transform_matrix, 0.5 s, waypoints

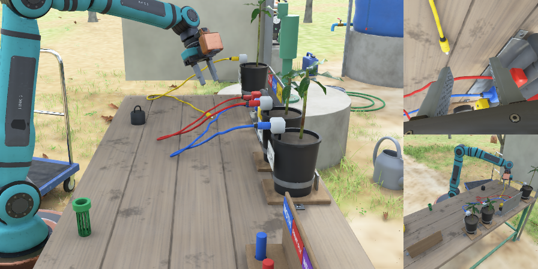R 673 316 119, 37 -36 -86, 82 55 12, 45. Camera 613 -1231 495, 2 94 -35, 100 -2 -1
matrix: -0.433 0.824 0.366 0.673 0.749 0.555 -0.362 0.316 -0.501 0.117 -0.857 0.119; gripper: 0.045

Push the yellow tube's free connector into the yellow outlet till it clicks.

matrix: -0.373 0.903 0.215 0.657 0.786 0.430 -0.444 0.284 -0.493 0.003 -0.870 0.071
